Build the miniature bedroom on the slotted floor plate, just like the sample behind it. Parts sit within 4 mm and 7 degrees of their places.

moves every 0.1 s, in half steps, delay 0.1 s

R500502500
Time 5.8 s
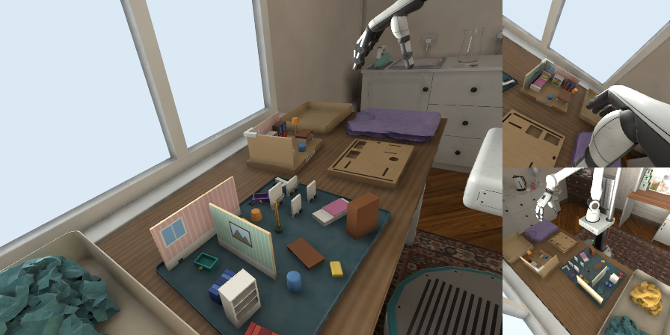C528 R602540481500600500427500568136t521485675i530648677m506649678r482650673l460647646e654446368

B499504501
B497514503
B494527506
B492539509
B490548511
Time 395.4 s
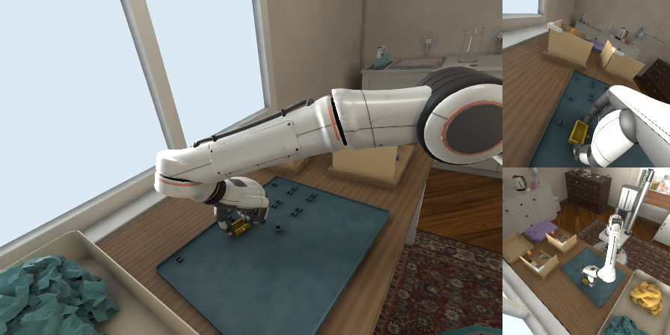C528 R478612388488598517579500561027t521533676i522600678m509562595r486558585l470558576e562533332

R514456506
R528434515500498502500m500501497r499502498l500501498
R541420523500496500500
R549408530500496500500m500502498r500502498
R551406532
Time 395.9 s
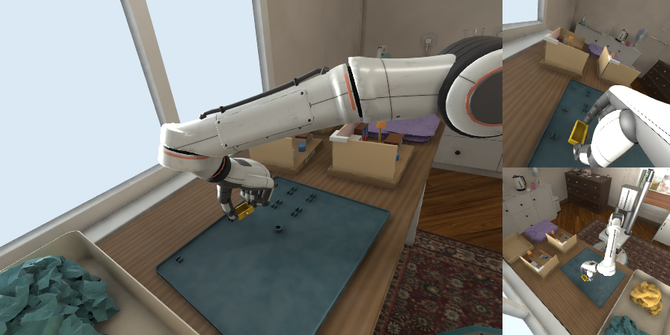C528 R483598391486598517578500563027t521533676i522600678m509563590r485560580l469559573e568523332

R553406532498496498500
R555406532500496498500
R561410536500496500500
R565422538500496500500
R579440547500496498500
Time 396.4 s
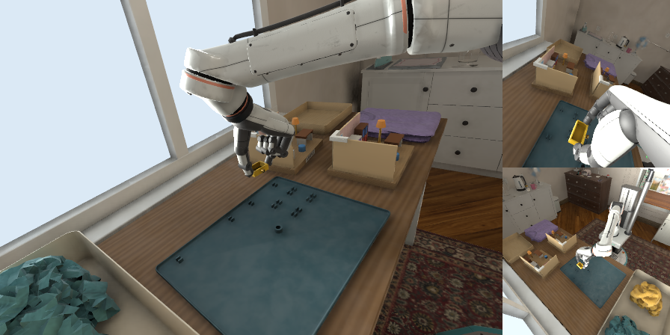C528 R497572400485598515575501566028t521533676i522600678m509564589r486561579l469559572e583507333

R588460553500496498500
R594480557500496498500
R598494559502494498500
R598500557502494500500
R600500557502496500500
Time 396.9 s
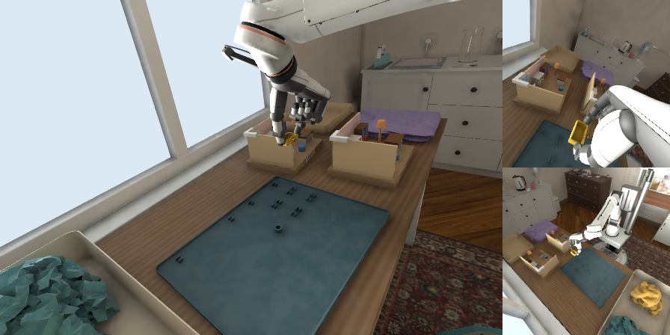C528 R520562415485598514571500570028t521533676i522600678m509564589r486561579l469559572e602495333

R596500557500496500500
R598502559500496498500
R596502557502496498500
R596502559502496498500
R594504557502496500500
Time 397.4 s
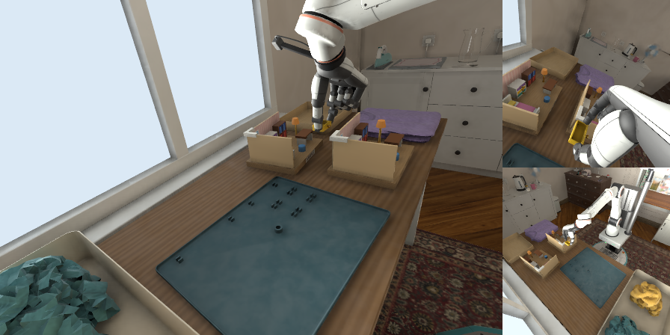C528 R546562431484598513568501574028t521533676i522600678m509564589r486561579l469559572e618489331

R598510559502496500500
R596524557502496498500
R590540555502496498500
R582556549502496500500
R577566545
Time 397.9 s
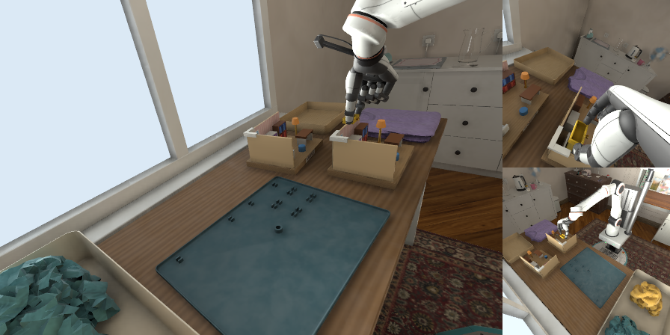C528 R572567447484598512564501577028t521533676i522600678m509564589r486561579l469559572e627487331

R571574542502498498500
R567582540502498498500
R549586528502498500500
R533590517
R514574508
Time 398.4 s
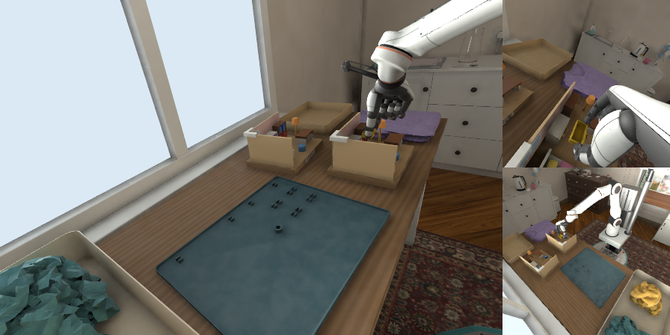C528 R590588459483598511561501579028t521533676i522600678m509564589r486561579l469559572e628489337

R502558502
R498530498
hold
hold
Rt502510498
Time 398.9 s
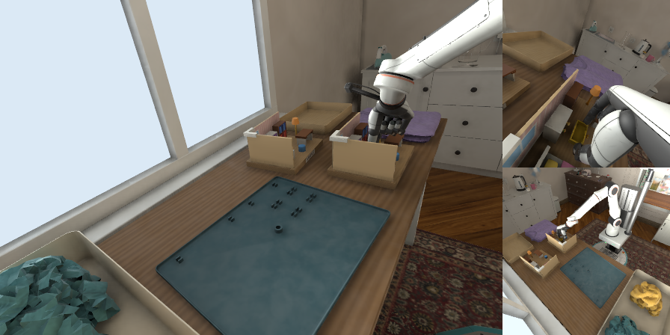C528 R591600460483598512561500579028t521533676i522600678m509564589r486561579l469559572e626490341

hold
hold
R500504500
R500504498
R500502498
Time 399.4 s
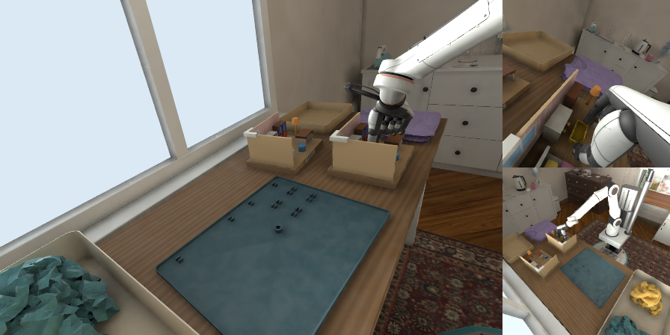C528 R591600460483598512561500579028t522533676i522600678m509564589r486561579l469559572e626490341

hold
hold
hold
R496502502502500498500
R492502506
R490504506500498498500
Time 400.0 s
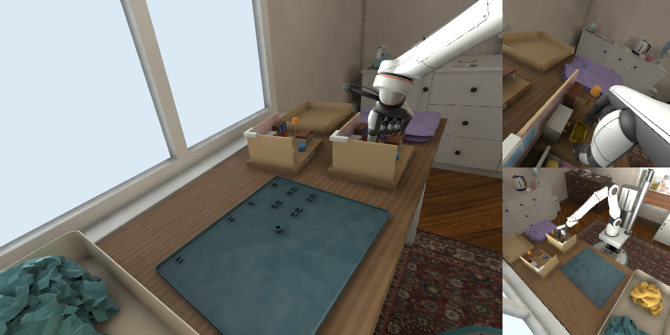C528 R591600460484598513561500579028t522533676i522600678m509564589r486561579l469559572e625490342

R490504506500498498500t500510499
R490502506502498498500
R490502506502500498500
R494502506
R496502504
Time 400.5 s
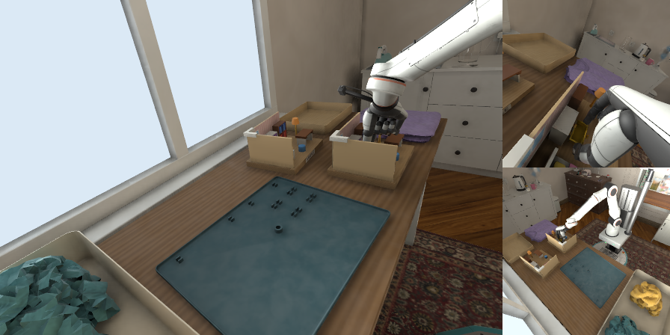C528 R588600462486598513561498580028t522533677i522600678m509564589r486561579l469559572e624491344

R496500504
R494500502
R496500502
R496502504
R496502504
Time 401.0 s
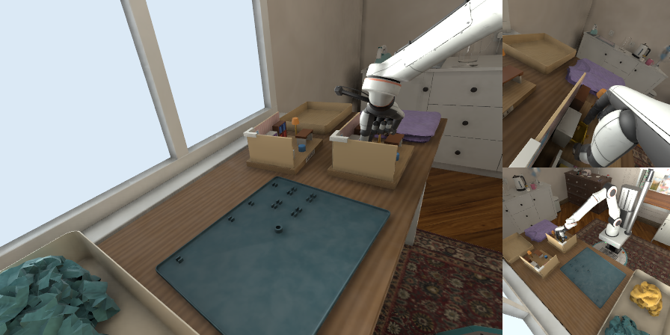C528 R586600463486598514561498579028t522533677i522600678m509564589r486561579l469559572e623492345

R494502504
R494502504
R494504504
R494502504
R494502504
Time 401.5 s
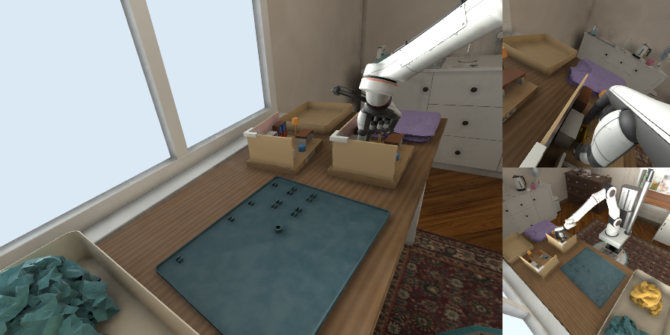C528 R585600465486598514561498579028t521533677i522600678m509564589r486561579l469559572e622493347

R494502504
R496502504
R498504502
hold
hold
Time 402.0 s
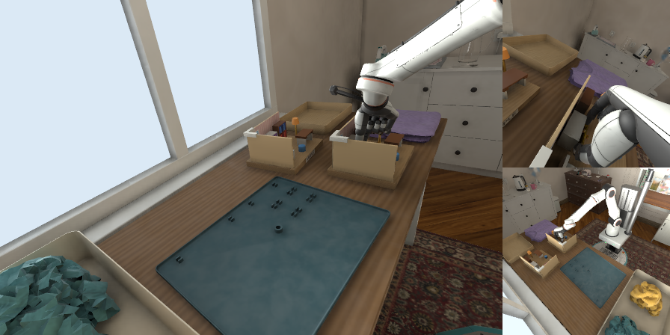C528 R583600466486598513561498579028t521533677i521600678m509564589r486561579l469559572e621493348

Rt502508499i501492499
Rt500503500i500497500
Rt500499500i500501500
Rt500499500i500501500
Rt500498500i500502500
Rt500498500i500502500
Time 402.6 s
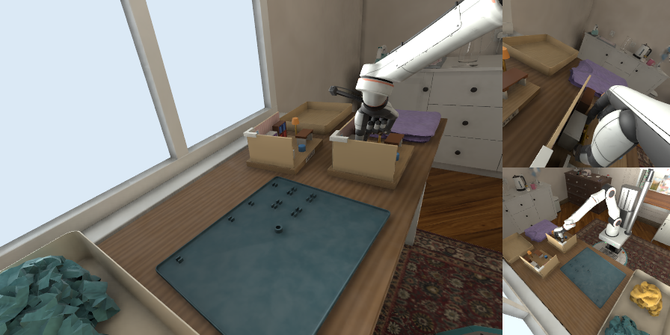C528 R583601466486598514561498579031t520531677i521602678m509564589r486561579l469559572e621493348

Rt501495500i501505500m500499503r500499502l500499502
Ri500504500m500499508r500496504
Rt501498500i500502500m500499508r500498508l501497507
Rm500500509r500499506l501498505
Rm500500508r500500504l502497505
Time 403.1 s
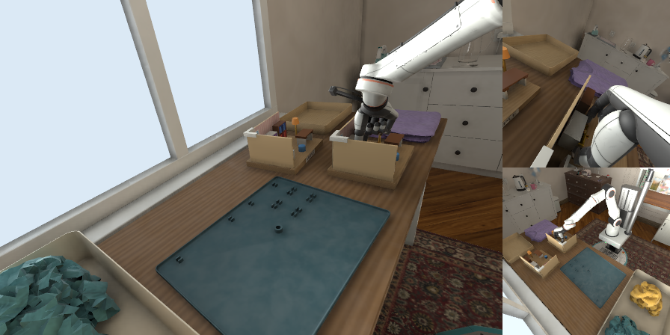C528 R583601466486598514561498579037t521526677i521606678m509563596r486557584l469557576e621494348

Rm500499507r500500503l501498504
R502500496r500500503
R508500492r500500503l500500502
R516500487r500500503l500501502
R525502483502500504500r500500503
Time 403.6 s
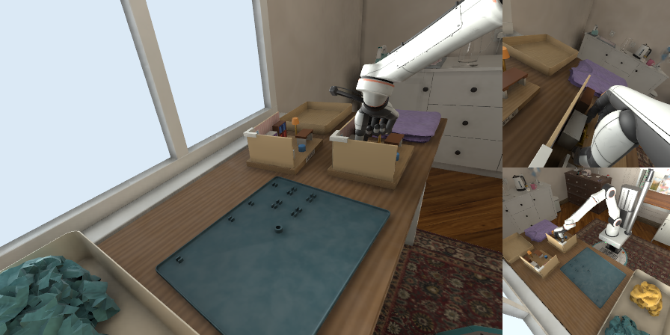C528 R584601465486598514561498579036t521527677i521606678m509561605r486557591l470554582e621493347

R531502483l500501502
R534504497502500504500
R534506515502502504500
R531508523500502504500l501500500
R523506523502500504500
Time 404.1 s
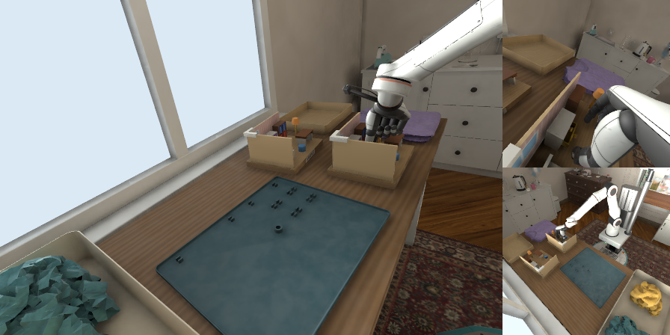C528 R592601464483597515561499579036t521527677i521606678m509561605r486557594l469555585e625491344

R513504518
R508504514502500502500
R500502510
R496500506
R492500504
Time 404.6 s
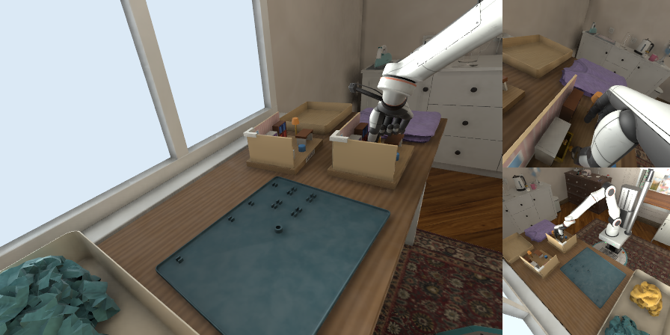C528 R595602470480597516561500579036t521527677i521606678m509561605r486557594l470555585e626492347

R492502504
R494502504
R494500504
R494500506
R494502504
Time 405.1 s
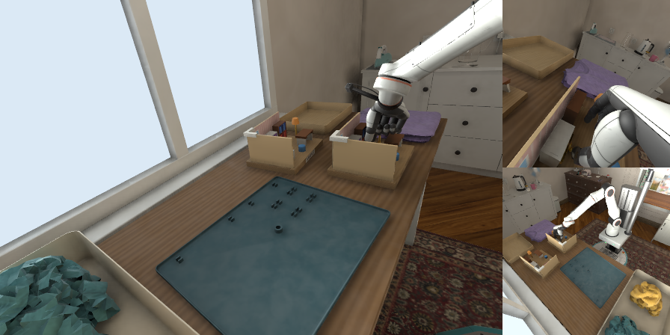C528 R593602471480597516561500579036t521527677i521606678m509561605r486557594l470555585e625493349

R494502502
R496500502
hold
hold
R506498494
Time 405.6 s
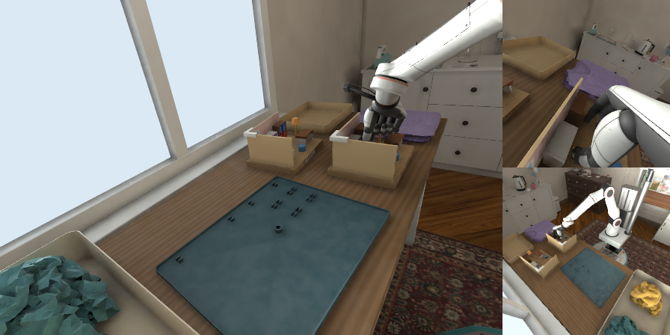C528 R591602472480597516561500579036t521527677i521606678m509561605r486557594l470555585e624494350

R512494488
R514492486
R514492486
hold
hold
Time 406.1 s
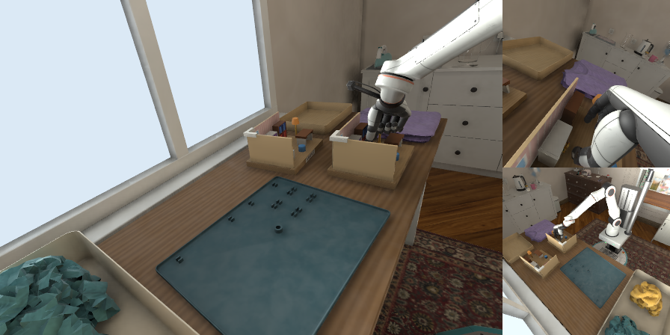C528 R594600470480597516561499579036t521527677i521606678m509561605r486557594l470555585e626492347

hold
R502482498
R502460498
R500438498
R500428498
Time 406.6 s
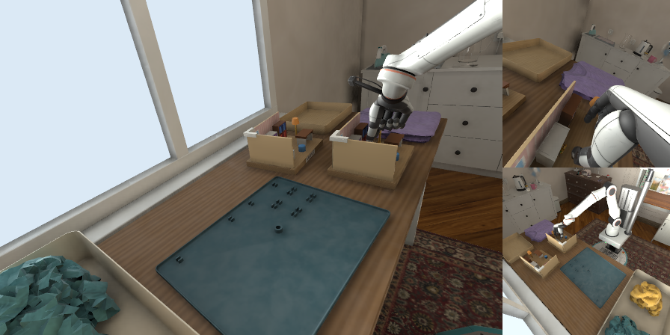C528 R594596470480597516561499579036t521527677i521606678m509561605r486557594l470555585e627491345

R500422498
R502426500
R500438500
R500458498
R500478498
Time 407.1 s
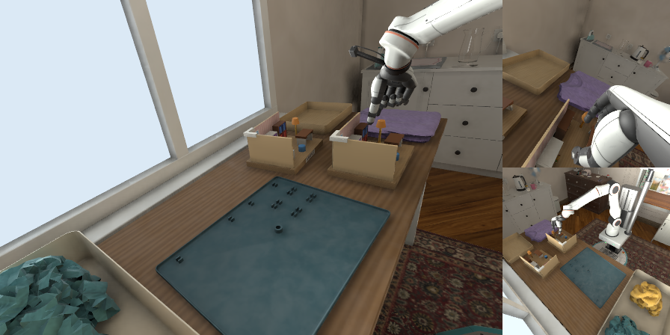C528 R595576469480597516561499579036t521527677i521606678m509561605r486557594l470555585e629489338

hold
hold
hold
hold
hold
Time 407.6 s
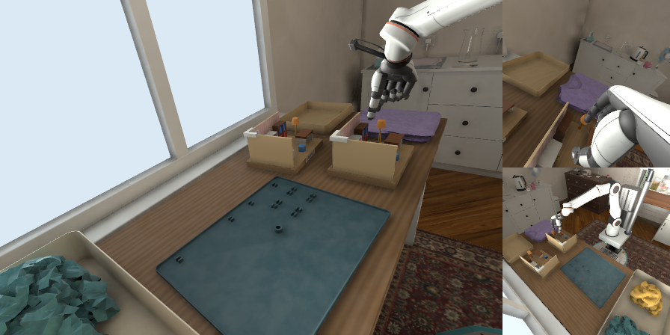C528 R594573469480597516561500579036t521527677i521606678m509561605r486557594l470555585e629489338

hold
hold
hold
hold
hold
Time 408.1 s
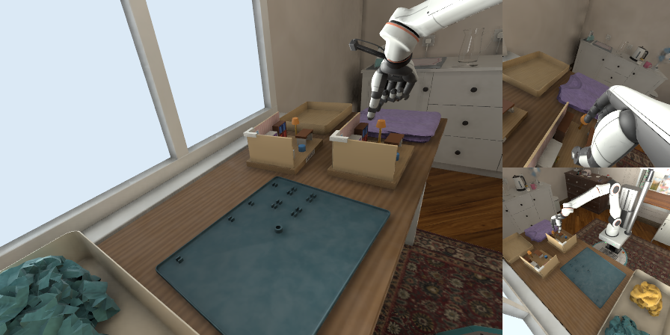C528 R594573469480597516561500579036t521527677i521606678m509561605r486557594l470555585e629489338

done
